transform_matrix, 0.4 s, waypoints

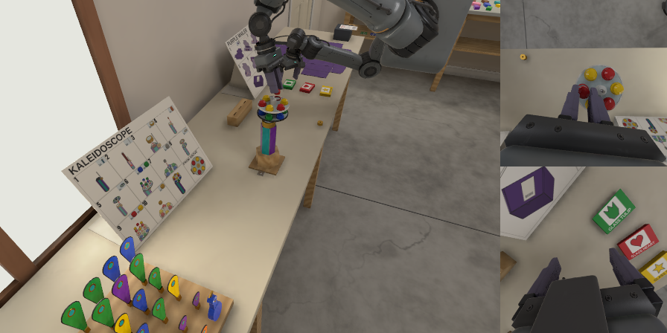R 479 -205 93, 16 -10 -98, -56 -83 -1, 94. L 392 243 279, -34 8 -94, 21 98 0, 20. Base. Camera 106 1159 778, 29 -68 -67, -92 -38 -1
right matrix: 0.813 -0.561 0.157 0.479 -0.553 -0.828 -0.096 -0.205 0.184 -0.009 -0.983 0.093; gripper: 0.094
left matrix: -0.918 0.206 -0.338 0.392 0.192 0.978 0.076 0.243 0.346 0.005 -0.938 0.279; gripper: 0.020
base: 0.000 0.000 0.000

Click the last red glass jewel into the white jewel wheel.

right matrix: 0.813 -0.561 0.157 0.479 -0.553 -0.828 -0.095 -0.204 0.184 -0.010 -0.983 0.093
left matrix: -0.919 0.206 -0.336 0.392 0.193 0.979 0.073 0.243 0.344 0.002 -0.939 0.275; gripper: 0.000
